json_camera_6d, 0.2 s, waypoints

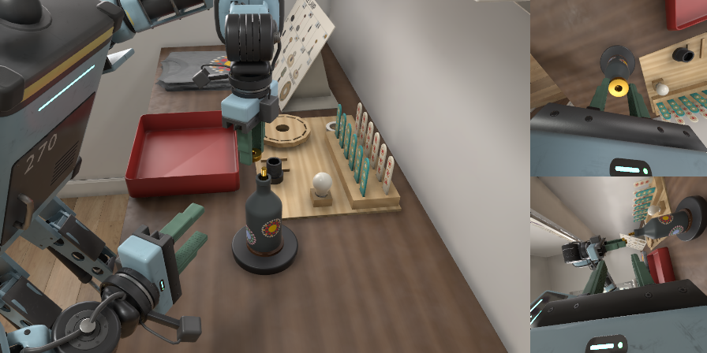R -99 71 634, 47 -53 70, 0 80 60, 44. L -23 -45 801, 0 80 61, 47 -54 70, 33. Base. Camera 695, -1 -79 -61
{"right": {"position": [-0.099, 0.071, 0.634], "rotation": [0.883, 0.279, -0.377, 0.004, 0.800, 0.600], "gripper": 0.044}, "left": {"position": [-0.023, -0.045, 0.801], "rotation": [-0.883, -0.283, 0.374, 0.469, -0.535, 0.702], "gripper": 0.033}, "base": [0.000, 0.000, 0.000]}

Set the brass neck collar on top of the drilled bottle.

{"right": {"position": [-0.098, 0.071, 0.634], "rotation": [0.883, 0.279, -0.378, 0.004, 0.800, 0.600], "gripper": 0.044}, "left": {"position": [-0.012, -0.042, 0.797], "rotation": [-0.883, -0.283, 0.374, 0.469, -0.535, 0.702], "gripper": 0.023}, "base": [0.000, 0.000, 0.000]}
